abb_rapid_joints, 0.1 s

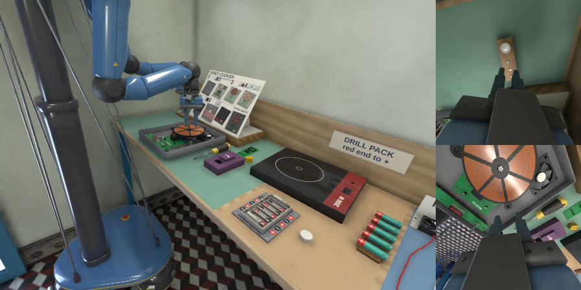R joints -2 -17 122 0 -104 -58, 324 -209 972, 0 0 -100, 87 -50 0, 31. L joints -2 19 75 0 -94 70, 548 202 935, -1 1 -100, 93 -36 -1, 18. Torso joints 845. Base. Camera -184 -947 1295, 61 66 -43, 75 -65 7
T_ROB_R: MoveAbsJ [-1.6,-17.4,121.9,-0.1,-104.3,-58.3], vmax, fine, tool0;
T_ROB_R: g_MoveTo 31.3;
T_ROB_L: MoveAbsJ [-1.8,18.7,74.6,-0.3,-94.0,70.5], vmax, fine, tool0;
T_ROB_L: g_MoveTo 18.3;
Set_torso [845.0];
Set_base [0.0,0.0,0.0];

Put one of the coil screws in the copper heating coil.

T_ROB_L: MoveAbsJ [-1.7,18.7,74.2,-0.3,-93.2,71.7], vmax, fine, tool0;
Set_base [-0.1,-0.1,0.0];
